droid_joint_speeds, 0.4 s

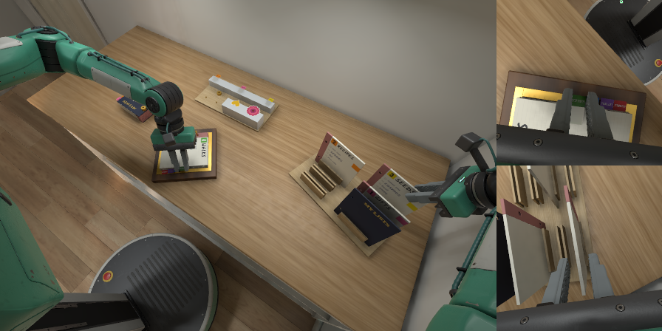R joints 79 44 -78 43 -74 84 -85, 754 -459 150, 6 40 -91, 99 -15 0, 24. L joints 63 36 -85 110 87 -75 -61, 432 55 51, -29 -30 -91, -75 67 1, 18. Torso joints 663. Base. Camera 344 -337 659, 33 36 -87, 70 -71 -3

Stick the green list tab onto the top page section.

[-0.01, -0.01, 0.00, -0.02, 0.00, 0.00, -0.02, 0.78, 0.00, 0.00, 0.00, 0.00, -0.01, 0.00, 0.00, 0.85, 0.000, 0.000, 0.000, 0.000]
